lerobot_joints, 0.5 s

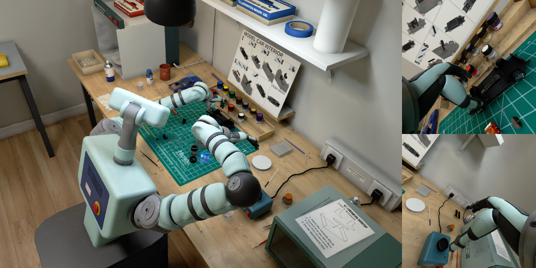R joints 151 72 -95 129 114 -114 141, 504 -158 1063, 30 -11 -95, 89 -32 32, 81, tips 13 -10 103, 18 89 104, 3 90 105. L joints 70 49 -22 79 61 -90 53, 736 317 854, 14 11 -98, -99 -7 -15, 55, tips 13 -7 104, 20 -75 105, 5 -75 105. Torso joints 113. Base. Camera -112 -786 1889, 43 62 -66, 84 -54 3
{"right_j1.pos": 150.6, "right_j2.pos": 72.2, "right_j3.pos": -95.5, "right_j4.pos": 129.3, "right_j5.pos": 114.0, "right_j6.pos": -114.5, "right_j7.pos": 141.0, "right_grip.pos": 100, "right_thumb_x.pos": 12.6, "right_thumb_y.pos": -10.4, "right_thumb_z.pos": 103.3, "right_index_x.pos": 17.8, "right_index_y.pos": 89.0, "right_index_z.pos": 104.3, "right_middle_x.pos": 3.4, "right_middle_y.pos": 89.6, "right_middle_z.pos": 105.3, "left_j1.pos": 69.5, "left_j2.pos": 49.2, "left_j3.pos": -21.6, "left_j4.pos": 78.6, "left_j5.pos": 60.5, "left_j6.pos": -90.0, "left_j7.pos": 53.1, "left_grip.pos": 69, "left_thumb_x.pos": 13.1, "left_thumb_y.pos": -7.0, "left_thumb_z.pos": 104.4, "left_index_x.pos": 20.0, "left_index_y.pos": -74.8, "left_index_z.pos": 105.5, "left_middle_x.pos": 5.2, "left_middle_y.pos": -75.1, "left_middle_z.pos": 105.3, "t1.pos": 112.9, "forward.pos": 0.0, "left.pos": 0.0, "turn_left.pos": 0.0}

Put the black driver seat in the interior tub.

{"right_j1.pos": 150.5, "right_j2.pos": 72.1, "right_j3.pos": -95.5, "right_j4.pos": 129.2, "right_j5.pos": 113.9, "right_j6.pos": -114.5, "right_j7.pos": 141.0, "right_grip.pos": 100, "right_thumb_x.pos": 12.6, "right_thumb_y.pos": -10.3, "right_thumb_z.pos": 103.3, "right_index_x.pos": 17.8, "right_index_y.pos": 89.0, "right_index_z.pos": 104.3, "right_middle_x.pos": 3.4, "right_middle_y.pos": 89.6, "right_middle_z.pos": 105.3, "left_j1.pos": 50.9, "left_j2.pos": 59.2, "left_j3.pos": -10.1, "left_j4.pos": 105.9, "left_j5.pos": 53.0, "left_j6.pos": -90.4, "left_j7.pos": 73.1, "left_grip.pos": 24, "left_thumb_x.pos": 13.0, "left_thumb_y.pos": -21.5, "left_thumb_z.pos": 104.5, "left_index_x.pos": 20.0, "left_index_y.pos": -53.2, "left_index_z.pos": 105.6, "left_middle_x.pos": 5.2, "left_middle_y.pos": -54.0, "left_middle_z.pos": 105.3, "t1.pos": 112.9, "forward.pos": 0.0, "left.pos": 0.1, "turn_left.pos": 0.0}
